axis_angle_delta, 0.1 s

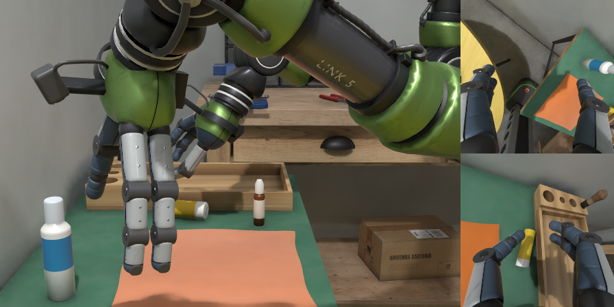R 552 -63 103, 70 -26 -67, 12 -87 47, 38, tips 0 -28 145, 12 27 147, -12 27 147. L 491 381 176, 18 1 -98, 59 -80 10, 126, tips 0 75 145, 12 -74 147, -12 -74 147. Base. Camera 330 826 352, 13 -96 -25, -99 -14 0

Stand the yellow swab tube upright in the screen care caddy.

right position: -2.0 0.2 -1.8; rotation: 0.52 0.42 -0.74 14.8; gripper: 3.9; thumb: 0.0 0.0 0.1; index: 0.0 0.0 0.0; middle: 0.0 -0.1 0.0
left position: 0.0 0.0 0.0
base: 0.0 0.0 0.0
